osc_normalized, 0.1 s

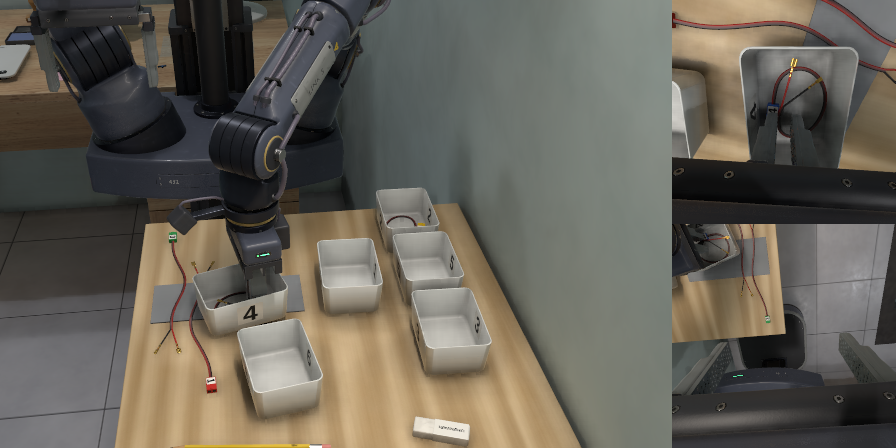R 435 -120 292, 0 0 -100, 0 -100 0, 110. L 566 51 30, 0 -1 -100, -98 -20 0, 13. Camera 1345 49 659, -82 11 -55, 13 99 1

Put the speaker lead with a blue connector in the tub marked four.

[0.000, 0.000, 0.000, 0.000, 0.000, 0.000, -1.00, 0.000, 0.000, 0.000, 0.000, 0.000, 0.000, 0.72]
